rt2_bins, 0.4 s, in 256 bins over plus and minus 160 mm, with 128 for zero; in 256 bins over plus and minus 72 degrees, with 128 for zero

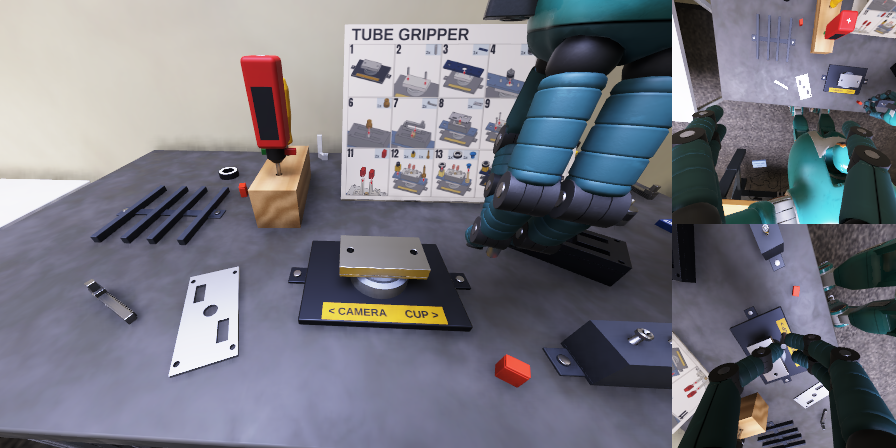R 319 -111 143, -1 1 -100, -92 38 1, 4, tips 0 -9 144, 12 9 144, -12 16 147. L 369 240 457, 0 0 -100, 0 -100 0, 126, tips 0 75 145, 12 -74 147, -12 -74 147. Base. Head 0 38. Camera 195 0 234, 79 0 -61, 0 -100 0

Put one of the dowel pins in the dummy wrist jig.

0 128 128 128 128 128 128 255 128 128 128 128 128 128 128 128 128 128 128 128 128 128 128 0 128 128 128 128 128 128 128 128 128 139 156 124 128 128
